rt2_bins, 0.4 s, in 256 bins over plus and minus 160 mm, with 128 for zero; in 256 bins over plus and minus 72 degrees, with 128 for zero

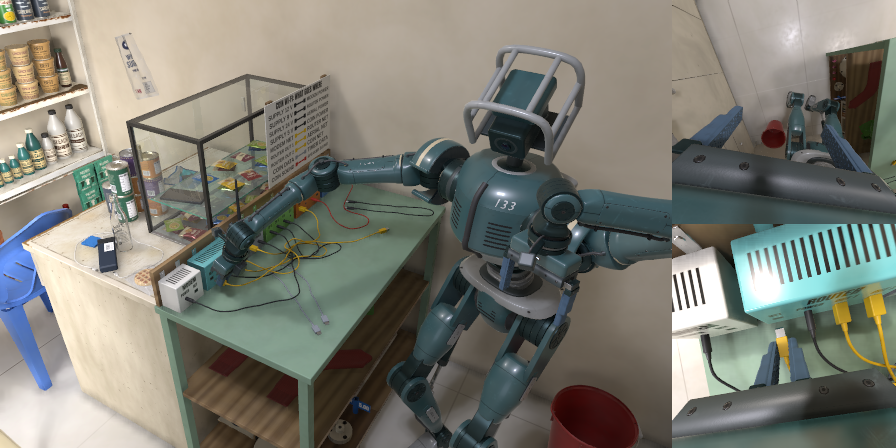R 583 -515 826, 17 -39 -91, -91 -42 1, 14. L 307 281 1174, 0 0 -100, 0 -100 0, 110. Base. Camera 1040 672 1800, -50 -68 -53, -81 58 2

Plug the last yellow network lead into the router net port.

0 129 125 128 128 128 128 255 128 128 128 128 128 128 0 128 128 128
